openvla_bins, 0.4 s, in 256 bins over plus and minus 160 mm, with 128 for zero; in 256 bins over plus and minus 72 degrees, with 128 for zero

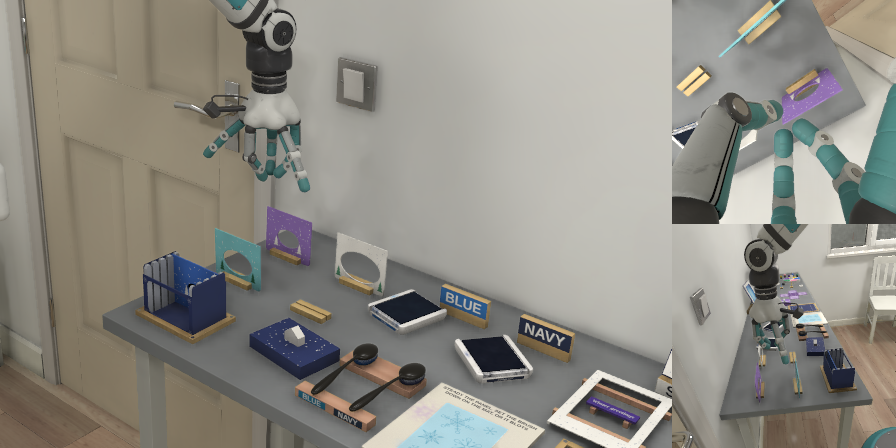R -118 -94 1591, -3 90 43, 62 -32 71, 15, tips 0 -15 146, 113 -37 129, 9 13 147, -9 12 146, -113 -36 129. Camera 772, 4 -91 -41

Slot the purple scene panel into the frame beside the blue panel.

150 155 181 126 127 129 25 128 128 128 128 128 128 128 128 128 128 128 128 128 128 128
